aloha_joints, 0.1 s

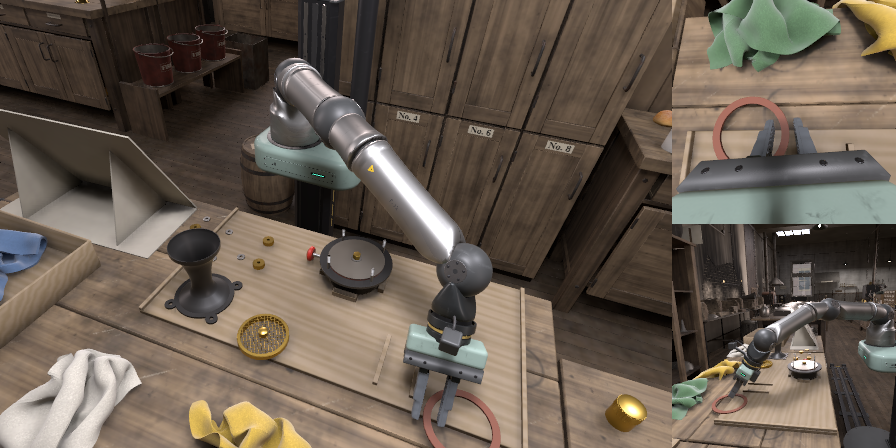R joints -35 78 36 36 -67 55 -115, 677 524 26, 54 5 -84, 8 -100 -1, 27. Torso joints 538. Camera 1011 461 610, -74 -24 -62, -36 93 6
[-0.608, 1.358, 0.621, 0.621, -1.174, 0.957, -2.009, 0.25, 0.538]

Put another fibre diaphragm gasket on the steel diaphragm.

[-0.611, 1.365, 0.622, 0.608, -1.172, 0.959, -2.016, 0.00, 0.538]
